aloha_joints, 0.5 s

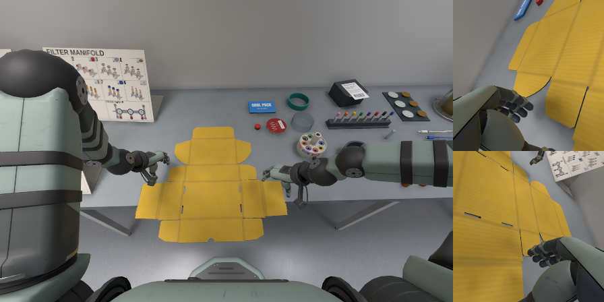R joints 116 52 36 128 23 14 -76, 398 -167 867, -7 -5 -100, 67 73 -8, 81, tips 12 -8 104, 18 87 105, 3 88 105, -11 88 102. L joints 122 3 -19 115 -34 22 -37, 473 240 850, -3 3 -100, -92 39 4, 57, tips 13 -5 105, 18 -74 105, 4 -74 105, -10 -75 102. Torso joints 744. Base. Head 0 55. Camera 126 0 1466, 57 0 -82, 0 -100 0
[2.123, 0.058, -0.336, 2.009, -0.597, 0.377, -0.645, 0.70, 0.013, -0.005, 0.105, 0.018, -0.074, 0.105, 0.004, -0.074, 0.105, -0.010, -0.075, 0.102, 2.032, 0.911, 0.636, 2.237, 0.403, 0.253, -1.334, 1.00, 0.012, -0.008, 0.104, 0.018, 0.087, 0.105, 0.003, 0.088, 0.105, -0.011, 0.088, 0.102, 0.744, 0.000, 0.000, 0.000, 0.000, 0.960]

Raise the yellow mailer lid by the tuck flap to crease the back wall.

[2.076, -0.092, -0.142, 1.758, -0.310, 0.405, -0.219, 0.70, 0.013, -0.005, 0.105, 0.018, -0.074, 0.106, 0.003, -0.074, 0.105, -0.010, -0.074, 0.102, 1.961, 0.952, 0.632, 2.284, 0.284, -0.062, -1.689, 1.00, 0.012, -0.011, 0.103, 0.018, 0.088, 0.104, 0.003, 0.089, 0.105, -0.010, 0.090, 0.102, 0.744, 0.000, 0.000, 0.000, 0.000, 0.958]
